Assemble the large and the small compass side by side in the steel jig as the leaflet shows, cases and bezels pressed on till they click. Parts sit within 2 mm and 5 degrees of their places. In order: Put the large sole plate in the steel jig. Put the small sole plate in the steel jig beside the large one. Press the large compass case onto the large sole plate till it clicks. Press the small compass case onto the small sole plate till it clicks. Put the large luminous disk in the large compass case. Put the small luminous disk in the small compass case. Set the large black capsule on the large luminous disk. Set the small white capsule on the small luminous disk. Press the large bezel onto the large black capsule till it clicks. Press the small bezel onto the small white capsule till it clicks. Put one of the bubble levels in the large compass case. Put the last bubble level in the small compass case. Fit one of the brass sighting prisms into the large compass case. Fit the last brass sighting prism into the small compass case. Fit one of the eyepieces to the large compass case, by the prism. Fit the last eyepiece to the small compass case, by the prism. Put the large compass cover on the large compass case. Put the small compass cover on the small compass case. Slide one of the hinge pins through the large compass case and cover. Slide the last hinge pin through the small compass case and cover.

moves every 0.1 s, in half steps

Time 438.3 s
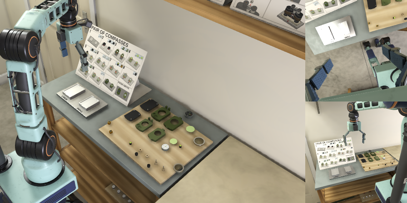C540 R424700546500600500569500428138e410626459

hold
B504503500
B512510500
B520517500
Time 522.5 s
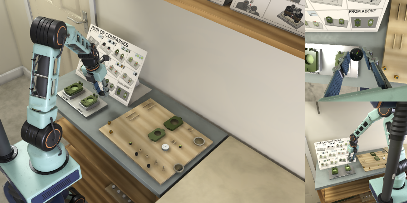C540 R443757571512596524591499458040e423631488

R409502560501474502500
R409502560503474501500
R411502557502474499500
R411502557500474500500
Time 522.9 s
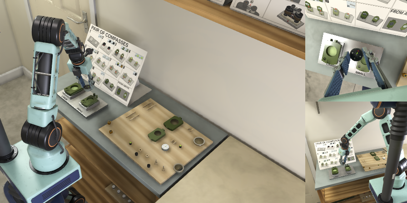C540 R422757584507596526597499477040e421634496

R412502557501476502500
R421506551501478502500
R436510541503482501500
R459516526503488501500
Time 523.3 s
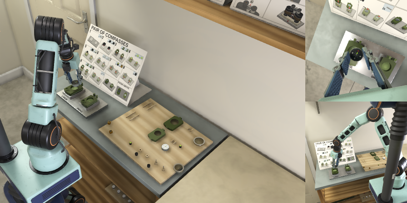C540 R406759594502596526600500492040e418638504

R480522514500494500500
R494520507500498500500
R496512501
R499504498
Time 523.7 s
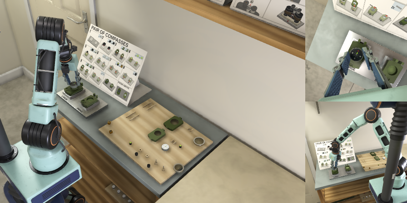C540 R404763595502596527600500494040e418641508

hold
hold
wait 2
R499506503
R499512503
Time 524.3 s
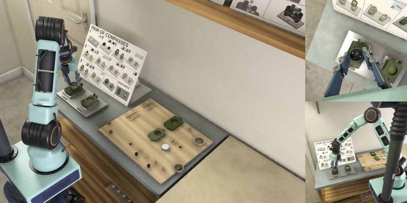C540 R405763595502596527600500494040e418641508

R499512503
R500508500
R500508500
R500510500
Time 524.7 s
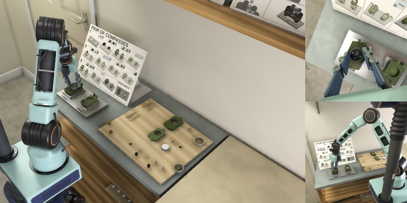C540 R404765595502596527600500494040e418642510

R500510500
R500506500
R500504500
hold
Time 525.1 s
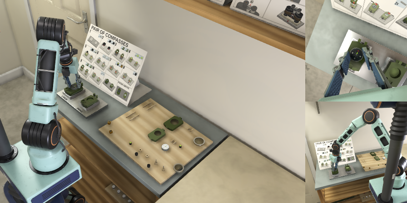C540 R405767595502596527600500494040e418642511

hold
R500500500500500500510
R500500500500500500508
hold
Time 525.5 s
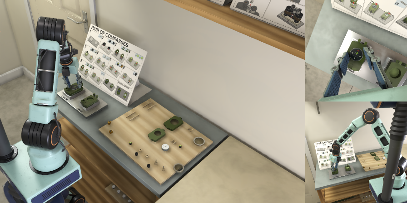C540 R405767595502596527600500494049e418642511

hold
hold
hold
R499488498
R504476494500500500509
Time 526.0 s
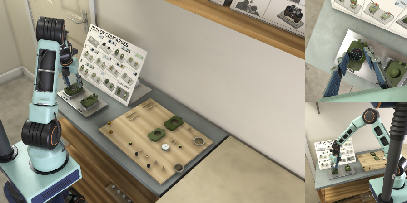C540 R404766595502596527600500494048e418642510

R526470477498506501500
R551474459496510500500
R571484443494514500500
R580496434494516502500
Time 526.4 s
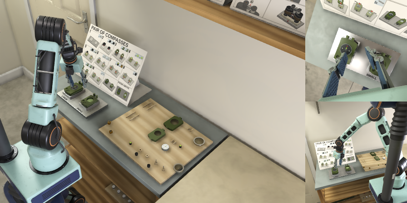C540 R414761587504597524599500487057e420637502

R585500430494516502500
R585500430494516500500
R583502432494516500500
R583502432494518500500
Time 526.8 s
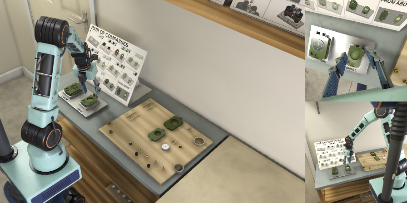C540 R433761572505598520597500475057e425633492

R583500430494518500500
R585500430493516503500
R583500430493516503500
R585502430494516502500
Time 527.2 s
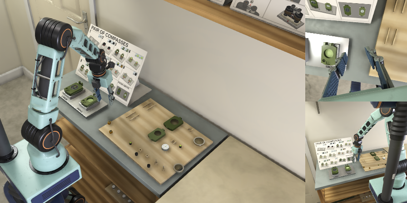C540 R452761557506599515593501462057e428631485

R583502430494516500500
R583500430494518500500e524498478
R585500430494518502500e526500477
R585500430494516502500e525504482
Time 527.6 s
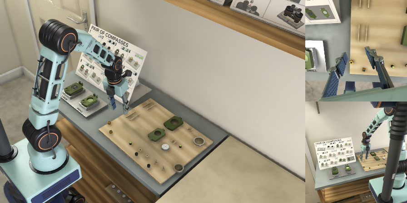C540 R471761542506599511587500451057e433631480

R583500432494516502500
R583500430494518502500
R584500428494518502500
R585500430494516502500
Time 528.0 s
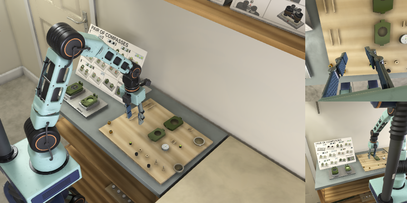C540 R490761527504600506580500440057e439632476

R585500431494516502500
R583502430495518504500
R583500430495516504500
R583502430494516502500
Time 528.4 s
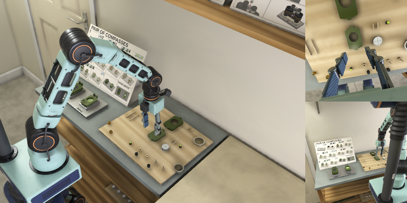C540 R509761512501600502572501430057e449636474

R573508438496516501500
R560516450496512501500
R537526469498508501500
R517532489
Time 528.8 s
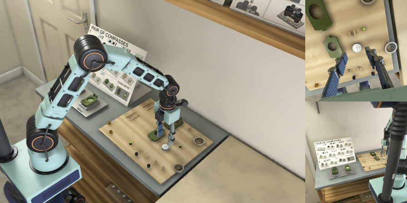C540 R522765501499600500565501424057e458641473

R506526498
R502516499
R500506500
hold
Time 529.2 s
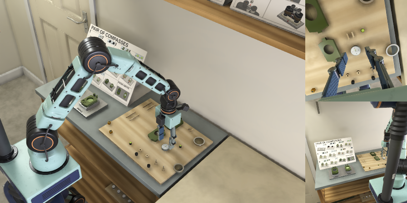C540 R523769501500600500565500424057e460642473

hold
hold
hold
R500506500500496500487
R500512500498492501500
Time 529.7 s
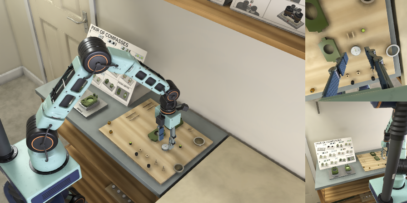C540 R522770501500600500566500425050e460643473

R500522500499492503500
R499528503501492502500
R500524500
R500514500
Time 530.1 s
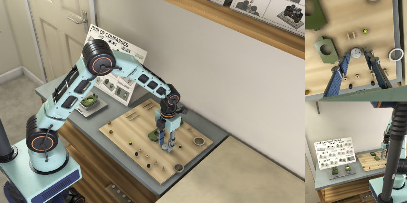C540 R522775501499600500570501428044e463645474

R500508500
hold
hold
R500498500500500500484
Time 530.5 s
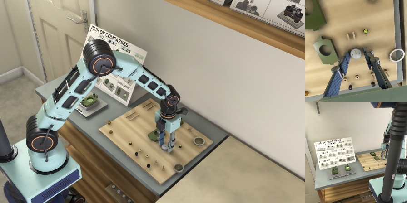C540 R522775501499600500570501428044e464645474

hold
hold
hold
hold
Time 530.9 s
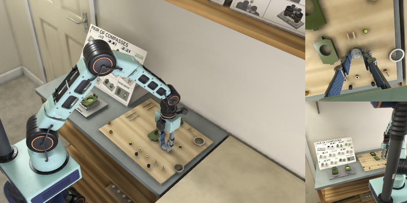C540 R522775501499600500570501428033e464645474

R500500500500500500492
hold
hold
R500488500
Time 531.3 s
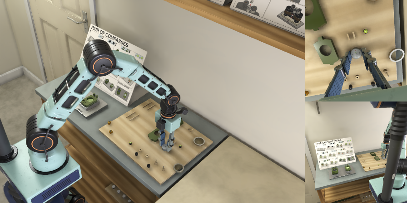C540 R522775501499600500570501428033e464645474

R500470500
R498446501
R495430504
R472436521
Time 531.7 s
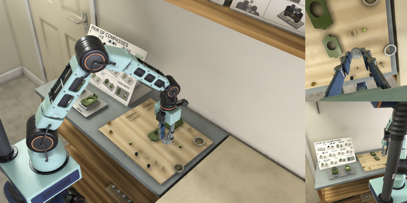C540 R521762502499600500570501428033e458641472

R446454544
R426478560
R416494566498498501500
R414500567
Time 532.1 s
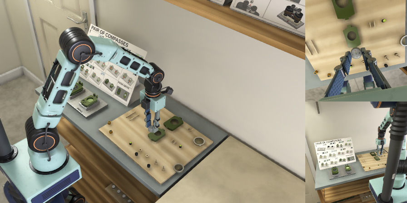C540 R504758514500600499570500429033e447635475

R415500569
R417500568
R417500568
R415500569
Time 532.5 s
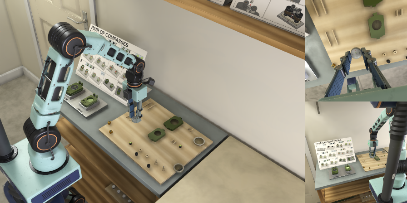C540 R485758529500600499570499429033e439633479

R412500567501498502500
R415500569
R415500569
R417500568
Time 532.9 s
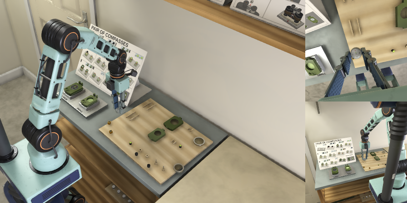C540 R466758544499600499571500429033e433632484

R415500569502498499500
R413500569
R414500567
R414500567
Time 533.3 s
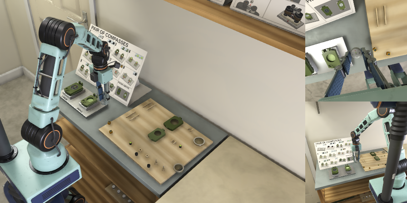C540 R446758558500600499571499430033e429633490

R417500568501498502500
R423504563
R434510553
R455520534
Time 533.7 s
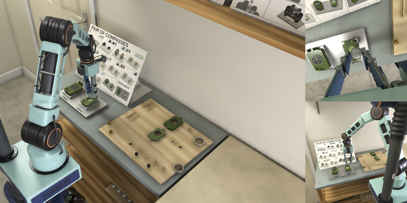C540 R430759571500600498572499430033e426637500

R477528519
R493524509
R498516501
hold
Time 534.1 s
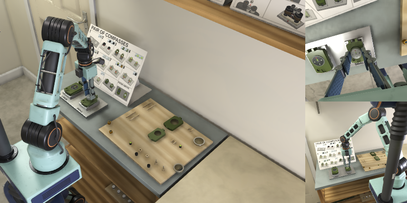C540 R428764572499600499572500430033e426639504

hold
hold
R500500500
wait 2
R501506502
R501512502e509506507
R500512500
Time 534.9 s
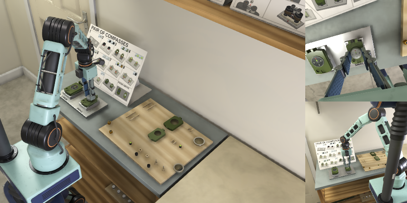C540 R428765573500600499572500430033e427640504

R500510500
R500508500
R500508500
R500508500
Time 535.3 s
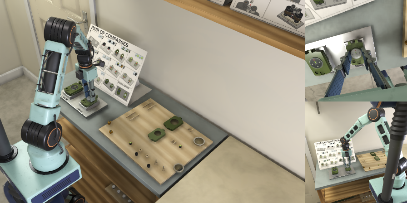C540 R428767573499600499572500430033e427640505

R500508500
hold
hold
hold
R500500500500500500510
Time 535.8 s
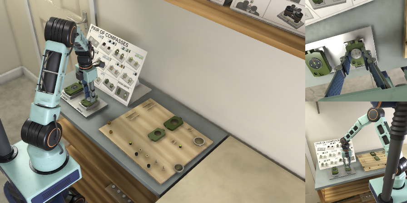C540 R428768573499600499572500430033e427641506

R500500500500500500508
hold
hold
hold
hold
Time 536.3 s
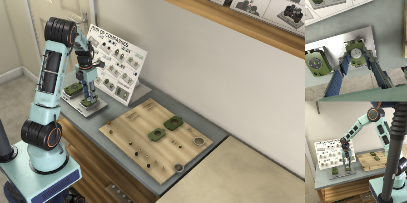C540 R428768573499600499572500430041e427641506

R500488500
R504474499500500500533
R525466486
R552466474
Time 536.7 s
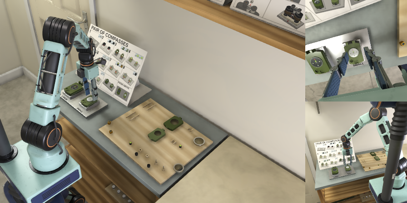C540 R432763571500600499572500431056e427639502

R576480463
R591494457
R596500455
R596500453
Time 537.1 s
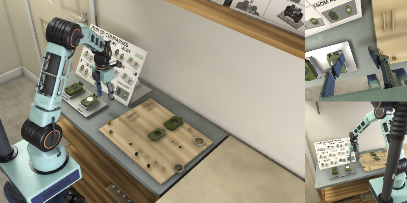C540 R452761562499600500572500431074e433636496

R597500451
R597500452499502498500
R597500452
R594500454
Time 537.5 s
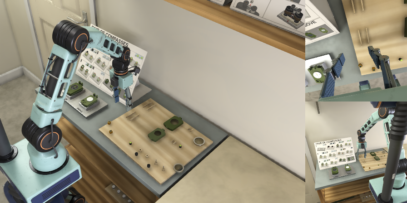C540 R474761551499600500571500430074e439637491

R596500453
R596500455
R597500452499502498500
R597500452
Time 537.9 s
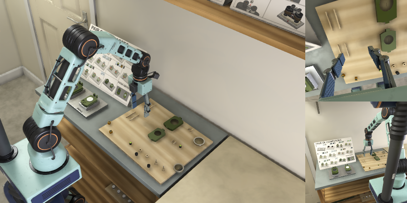C540 R496761541500600499571500429074e448639488

R597500452
R596500453
R594500454e549524482
R596500453
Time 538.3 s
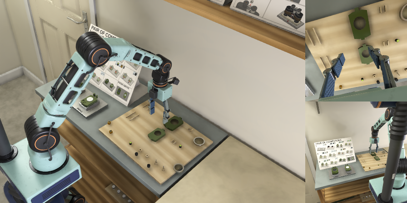C540 R517761532499600500571500429074e458644484

R597500452500502500500
R596500453
R596500453
R596500453
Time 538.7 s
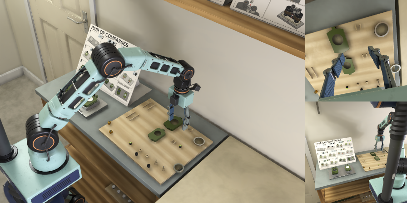C540 R539761522499600500570501429074e469652481

R596500453501502497500
R594504454
R581514461
R566526471
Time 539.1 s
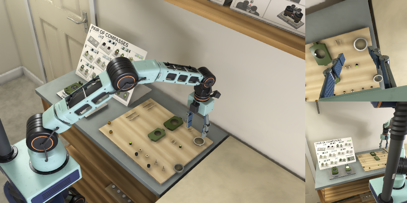C540 R558763513499600500570501428074e481664479

R537534484
R513534495
R502524499
R500516500
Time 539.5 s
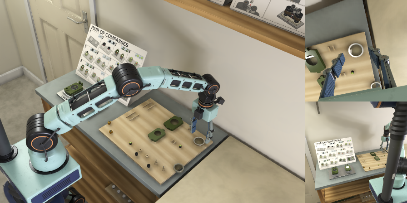C540 R561769511499600500570501428074e485671479

hold
hold
hold
hold
hold
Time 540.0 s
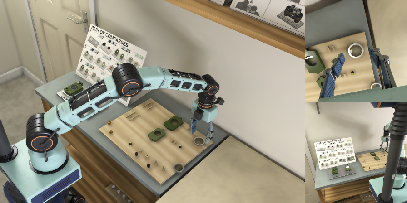C540 R561770511500600500570500428074e485671479

R498510501500500500487
R498522501
R500528500
R500526500
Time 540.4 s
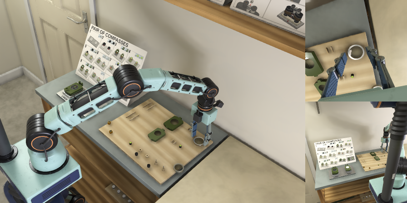C540 R561774511500600500570500428061e485672479

R500520500
R500514500
hold
hold
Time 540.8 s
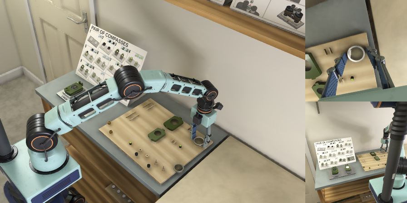C540 R561777511500600500570500428061e486673479

R500498500498500501477
hold
hold
hold
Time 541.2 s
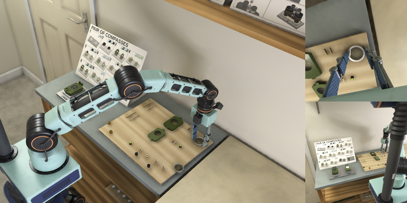C540 R561777511499600499570500428051e486674480

hold
hold
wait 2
R500488500
R500474500
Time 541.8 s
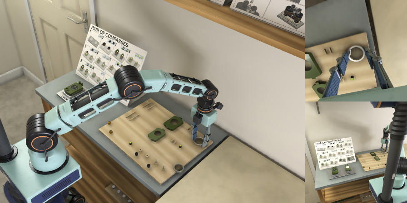C540 R561776511499600499570500428051e486673480

R500450500
R496434501
R479430512
R456440525
